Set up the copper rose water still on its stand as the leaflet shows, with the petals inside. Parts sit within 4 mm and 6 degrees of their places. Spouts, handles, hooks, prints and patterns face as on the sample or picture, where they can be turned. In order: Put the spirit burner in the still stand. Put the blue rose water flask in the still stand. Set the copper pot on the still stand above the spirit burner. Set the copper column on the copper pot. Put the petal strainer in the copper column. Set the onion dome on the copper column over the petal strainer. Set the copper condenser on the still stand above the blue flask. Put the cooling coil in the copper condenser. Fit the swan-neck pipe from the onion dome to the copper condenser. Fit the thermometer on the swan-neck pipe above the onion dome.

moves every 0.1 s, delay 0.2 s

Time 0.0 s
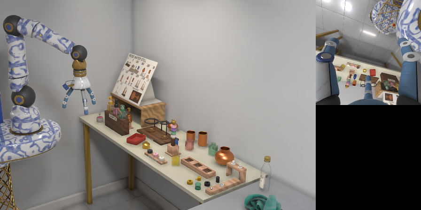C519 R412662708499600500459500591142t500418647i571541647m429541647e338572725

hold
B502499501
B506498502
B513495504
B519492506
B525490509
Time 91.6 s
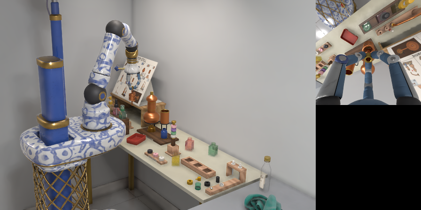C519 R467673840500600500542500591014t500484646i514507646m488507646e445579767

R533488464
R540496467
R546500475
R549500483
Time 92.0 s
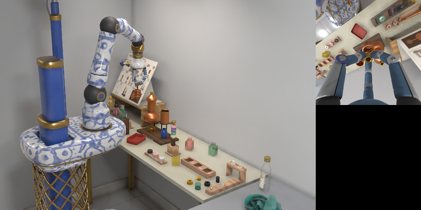C519 R480667825499600500542500591014t500484646i514507646m488507646e443576758

R551501491
R551502495e531511506
R547507497
R540512498
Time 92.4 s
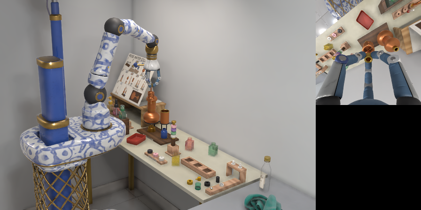C519 R501667819499600499542501591014t500484646i514507646m488507646e453579760

R524514500
R511512500
R502507500
hold
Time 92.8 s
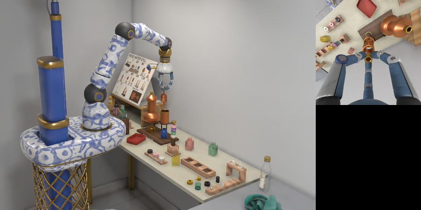C519 R513672819499600499542501591014t500484646i514507646m488507646e461583762

Ri485493492m512491492
R500499500
R500500500
R502506501
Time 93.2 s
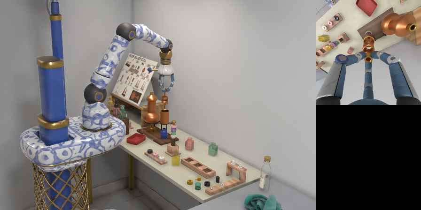C519 R513673819500600499542501591014t500484646i514508646m488507646e461583762

R503513502
R502519502500500501500
R500522501
R500520500
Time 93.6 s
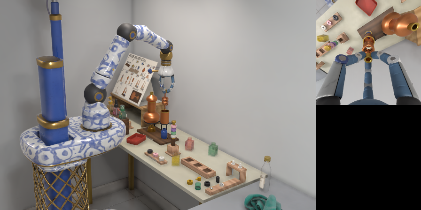C519 R514677820499600499542501591014t500484646i513508646m487506646e464585764

R500518500
R500519500
R500521500t501511495m513493493
R500520500
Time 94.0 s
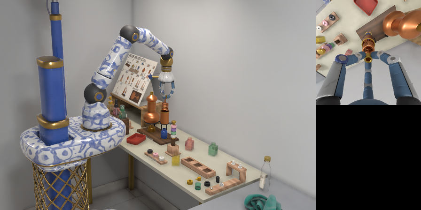C519 R514686820499600499542502591014t500484646i513508646m487506646e466587766

R500516500
R500513500
R500514500
R500515500
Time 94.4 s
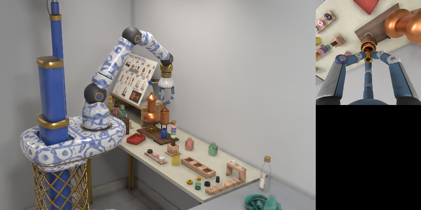C519 R514695820499600499542501591014t500485646i513508646m487507646e469589767

R500515500
R500512500
R500507500
R500503500
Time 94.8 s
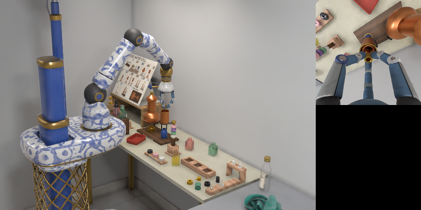C519 R514700820499600499542502591014t500485646i513508646m487507646e471592769

hold
hold
R500499500t501508496i489494494m510494494
Rt500503499i496498498m504498498
